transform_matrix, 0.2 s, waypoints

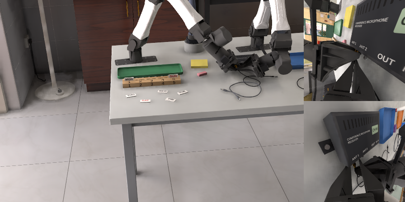R 300 115 803, 10 70 -71, 7 71 70, 24. L 324 120 807, -20 -87 -44, 3 45 -89, 4. Camera 2025 -494 1624, -87 12 -48, 16 99 -5
right matrix: -0.993 0.066 0.100 0.300 0.117 0.708 0.696 0.115 -0.025 0.703 -0.711 0.803; gripper: 0.024
left matrix: -0.980 0.035 -0.195 0.324 0.190 0.445 -0.875 0.120 0.057 -0.895 -0.443 0.807; gripper: 0.004

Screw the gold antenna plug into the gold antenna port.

right matrix: -0.992 0.046 0.119 0.301 0.127 0.477 0.870 0.111 -0.017 0.878 -0.479 0.803
left matrix: -0.980 0.033 -0.195 0.324 0.189 0.446 -0.875 0.120 0.058 -0.894 -0.443 0.807; gripper: 0.000
